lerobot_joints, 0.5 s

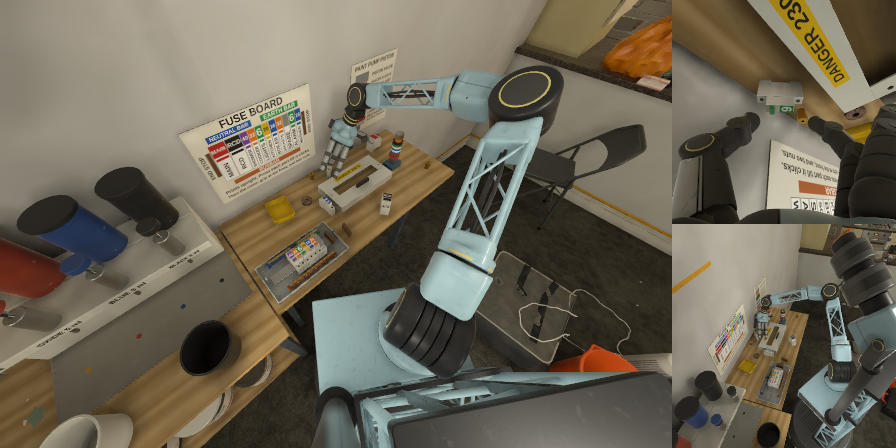R joints 42 60 68 93 -40 53 -135, 797 99 104, 7 40 -91, -97 25 3, 66, tips 0 -45 176, 30 122 159, 0 44 178, -30 122 159. Torso joints 468. Camera 10 193 757, 55 -8 -83, -15 -99 0
{"j1.pos": 41.9, "j2.pos": 59.8, "j3.pos": 68.3, "j4.pos": 93.1, "j5.pos": -39.5, "j6.pos": 52.6, "j7.pos": -135.2, "grip.pos": 43, "thumb_x.pos": 0.0, "thumb_y.pos": -45.2, "thumb_z.pos": 175.6, "index_x.pos": 30.3, "index_y.pos": 122.3, "index_z.pos": 159.2, "middle_x.pos": 0.0, "middle_y.pos": 43.7, "middle_z.pos": 177.9, "ring_x.pos": -30.3, "ring_y.pos": 122.4, "ring_z.pos": 159.1, "t1.pos": 468.2}

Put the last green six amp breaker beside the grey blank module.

{"j1.pos": 41.3, "j2.pos": 60.6, "j3.pos": 67.4, "j4.pos": 92.9, "j5.pos": -40.2, "j6.pos": 51.4, "j7.pos": -135.0, "grip.pos": 41, "thumb_x.pos": 0.0, "thumb_y.pos": -42.2, "thumb_z.pos": 175.6, "index_x.pos": 30.3, "index_y.pos": 124.3, "index_z.pos": 157.2, "middle_x.pos": 0.0, "middle_y.pos": 40.7, "middle_z.pos": 177.9, "ring_x.pos": -30.3, "ring_y.pos": 124.4, "ring_z.pos": 157.1, "t1.pos": 468.2}
